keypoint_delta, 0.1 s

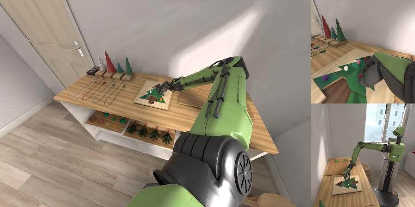R 31 530 638, -55 83 2, 0 -3 100, 3, tips 18 34 125, 18 58 126, 7 45 63, -10 43 56. Base. Head -49 46. Camera 562, 0 72 70, 100 0 0

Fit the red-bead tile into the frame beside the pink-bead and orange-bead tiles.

R503500500496498503496498494t501511497i501488496m500500500r500500500 B500500500
